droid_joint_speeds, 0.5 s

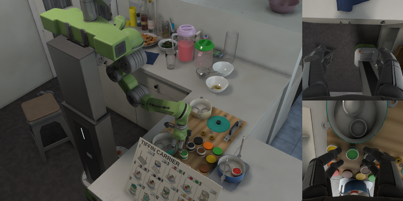R joints 94 -44 85 71 123 144 16, 59 -514 87, 0 0 -100, 97 22 0, 51, tips 19 -34 147, 18 34 146, -18 33 147, -18 -33 147. L joints 10 -26 91 51 68 -157 148, 459 263 151, 0 0 -100, 0 -100 0, 126, tips 18 74 147, 18 -74 147, -18 -74 147, -18 74 147. Torso joints 702. Base. Camera -746 -1049 1253, 56 50 -66, 64 -77 -5

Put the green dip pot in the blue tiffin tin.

[0.01, 0.12, -0.33, 0.08, 0.18, -0.24, 0.18, 0.59, 0.000, 0.000, 0.000, 0.000, 0.000, 0.000, 0.000, 0.002, -0.003, 0.000, 0.000, 0.000, 0.00, 0.00, 0.00, 0.00, 0.00, 0.00, 0.00, 0.00, 0.000, 0.000, 0.000, 0.000, 0.000, 0.000, 0.000, 0.000, 0.000, 0.000, 0.000, 0.000, 0.000, 0.000, 0.000, 0.000]
